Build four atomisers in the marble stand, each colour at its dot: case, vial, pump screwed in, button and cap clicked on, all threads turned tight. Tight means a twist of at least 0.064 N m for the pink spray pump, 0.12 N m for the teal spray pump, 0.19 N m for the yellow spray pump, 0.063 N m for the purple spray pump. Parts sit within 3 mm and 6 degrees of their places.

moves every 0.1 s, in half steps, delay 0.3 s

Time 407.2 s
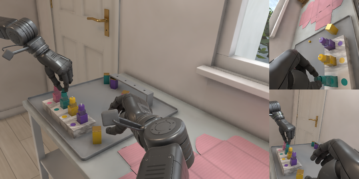C526 R490577364446570546510450586036t515521624i521572625m504572625r488573622l472575609e494555248 L441588427509597521404502529001t515466625i516442627m507456567r490459560l478459554e343540457

Lt500501500i500499500
Lt500502500i500499500
Lt500502500i500498500
Lt500503500i499497500
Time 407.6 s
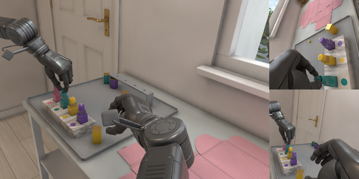C526 R490577364446570546510450586036t515521624i521572625m504572625r488573622l472575609e494555248 L441588427509597521404502529003t515466625i516441627m507456567r490459560l478459554e343540457

Lt500506499i499493499m500500502r500500502l500500502
Lt500503499i499495499
Li500497499m500500502r500500502
Lt500499500m500500502r500500502l500500502
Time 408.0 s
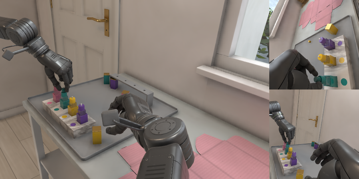C526 R490577365446570546510450586036t515521624i521572625m504572625r488573622l472575609e494555248 L441588427509597521404502529007t515469625i515439627m507456567r490459560l478460554e343540457

L502486499t500501500i500499500r500500502
L508468498t500501500m499500502r500500502
L533462491m499500502r500500502l501500501
L568478484502496499500m500500502
L600498478t500499500m500500502r500501501l500501501
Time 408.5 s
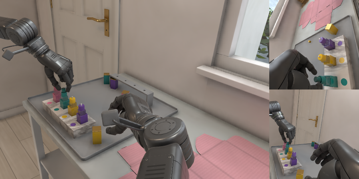C526 R490577365446570546510450586036t515521624i521572625m504572625r488573622l472575609e494555248 L441588427509597521404502529011t515472624i515435625m507456570r490459563l478460557e343540457

L614512476502494501500l500501501e626494492
L614518476502494499500m500500502
L612522477504492499500
L610524477
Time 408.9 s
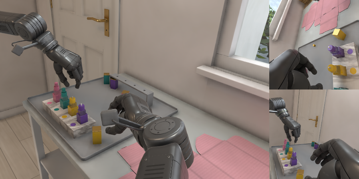C526 R490577364446570546510450586036t515521624i521572625m504572625r488573622l472575609e494555248 L452584425508597521404502528012t515472624i515434626m506456573r490459566l479460558e356538458

L610526477502494499500
L610530477502494499500e608514453
L608532478504492499500e602514446
L606534480e596518442
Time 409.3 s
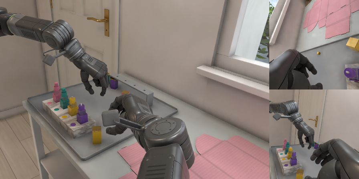C526 R490577364446570546510450586036t515521624i521572625m504572625r488573622l472575609e494555248 L472587421507597523403501524012t515472624i515434626m506456574r490460566l478461559e379539453

L601536482503494497500
L583536486
L560534490501496498500
L534524497
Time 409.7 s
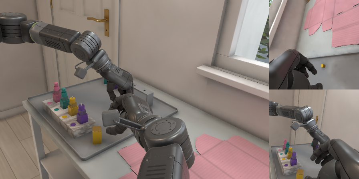C526 R490577364446570546510450586036t515521624i521572625m504572625r488573622l472575609e494555248 L496594416505597525402500520012t515472624i515434626m506456574r490460566l478461559e399542443

L513512501
hold
hold
L498498501500500500500
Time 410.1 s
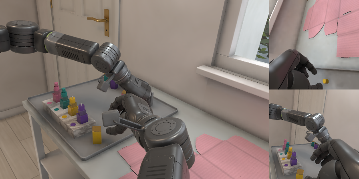C526 R490577364446570547510450586036t515521624i521572625m504572625r488573622l472575609e494555248 L509601413505597525402500518012t515472624i515434626m506456574r490460566l478461559e410546434

hold
hold
L497516505
L498536509
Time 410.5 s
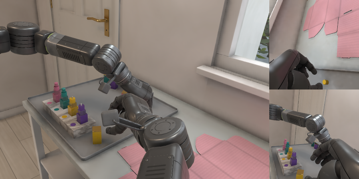C526 R490577364446570547510450586036t515521624i521572625m504572625r488573622l472575609e494555248 L510601414505597525402500518012t515472624i515434626m506456574r490460566l478461559e410547434

L499546513
L499538511
L498528509
L498522507
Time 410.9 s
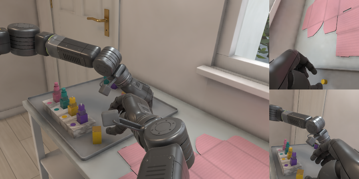C526 R490577364446570547510450586036t515521624i521572625m504572625r488573622l472575609e494555248 L510605415505597525402500517012t515472624i515434626m506456574r490460566l478461559e410549434

L499512504
hold
hold
Lt500497500i500503500
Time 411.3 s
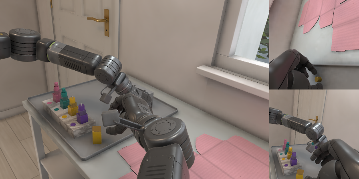C526 R490577364446570547510450586036t515521624i521572625m504572625r488573622l472575609e494555248 L510611416505597525402500518012t515472624i515434626m506456574r490460566l478461559e410553433

Lt500495500i501505500
Li501506500
Lt500495500i501507500
Lt500496500i501508499
Lt500496500i501509499
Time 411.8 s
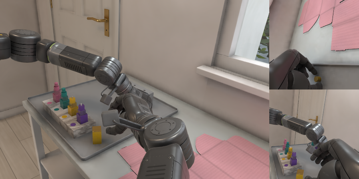C526 R490577364446570547510450586036t515521624i521572625m504572625r488573622l472575609e494555248 L510612417505597526402500518009t515469624i515435626m506456574r490460566l478461559e410553433

Lt500499500i501505499
Lt500495498i501508497m500500498r500500499
Lt500493498i501509497m500500497r500500497l501500497
Lt500492497i501509497m500500497
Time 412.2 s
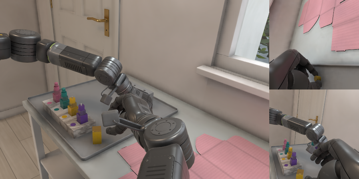C526 R490577364446570547510450586036t515521624i521572625m504572625r488573622l472575609e494555248 L510612416505597525402501518002t515465625i516440627m506456575r490460566l478461559e410553433

L496500501t501492498m500500497r500500497
Lt501493498m500500497r500500497l500500498
Lm500500497r500500497l500500498
hold
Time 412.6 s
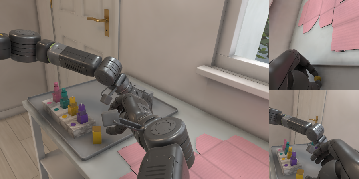C526 R490577364446570547510450586036t515521624i521572625m504572625r488573622l472575609e494555248 L510612416505597525402501518001t515465624i516441626m506456572r490460563l479461557e410553433

L492488500m500500497r500499498l500499498e499486502
L484468500
L463446501500502500500t501494498i501507498m500500498l500499499
L434436501500504500500t501495499i501506499r499499500
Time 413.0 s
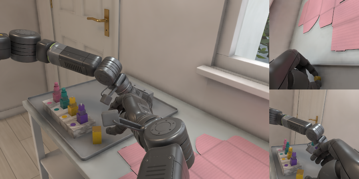C526 R490577364446570547510450586036t515521624i521572625m504572625r488573622l472575609e494555248 L510612416505597525402501518001t515465624i516441626m506456569r490460560l479461555e410553433

L405436502500506500500m500501501l500500501
L392438499500506500500r500499501
L388442499500508500500i501506498r500500501e413462556
L386448499499508502500t500493498i501507498
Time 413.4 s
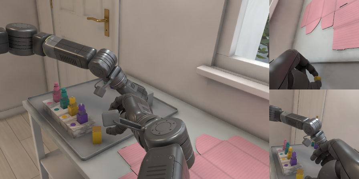C526 R490577364446570547510450586036t515521624i521572625m504572625r488573622l472575609e494555248 L504604417505597525402500519002t515465624i516442626m507456566r490459559l478459553e405548438

L384452500499508502500
L384452500499506502500t501492498i501507498r500500499
L384458500501506502500i501508497m500499499l501500499
L388464499501506502500r500499499
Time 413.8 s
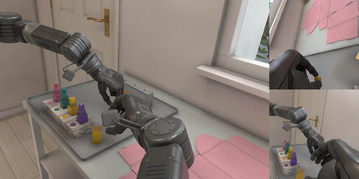C526 R490577364446570546510450586036t515521624i521572625m504572625r488573622l472575609e494555248 L483594417507596526403501523001t515465625i516442626m507456567r490459560l478459554e389541450

L402476499498506501500m500499499r500499499e413484517
L423488500498504501500m500500499
L451500501
L477502500501502502500t501494498i501505498
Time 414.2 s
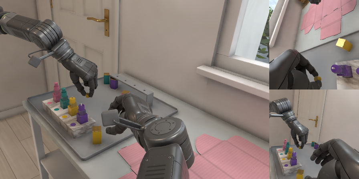C526 R490577364446570547510450586036t515521624i521572625m504572625r488573622l472575609e494555248 L462586416507596525404500527001t515465625i516442626m507456567r490459559l479459553e370537456

Li501505499m500500501r500500501l500500501
hold
Lm500501502
hold
